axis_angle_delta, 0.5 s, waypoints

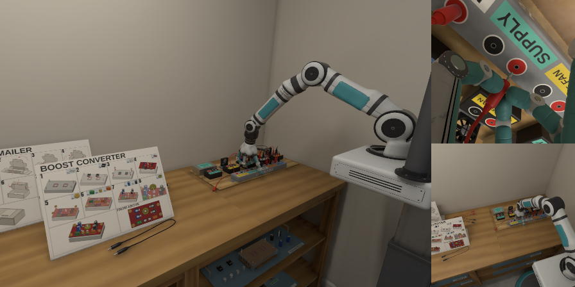R 704 85 67, 16 -6 -99, 17 98 -4, 9, tips 0 -13 133, 104 -34 137, 7 8 132, -8 11 133, -102 -33 138. Base. Camera -203 1024 570, 76 -59 -28, -60 -80 4

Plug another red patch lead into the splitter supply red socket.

position: -0.7 0.1 -0.9; rotation: -0.17 -0.99 0.04 8.5; gripper: 0.5; thumb: 0.0 0.1 -0.1; index: 0.2 0.0 -0.2; middle: -0.1 0.0 -0.1; ring: 0.2 -0.2 -0.1; little: -0.4 -0.2 -0.4
base: 0.0 0.0 0.0
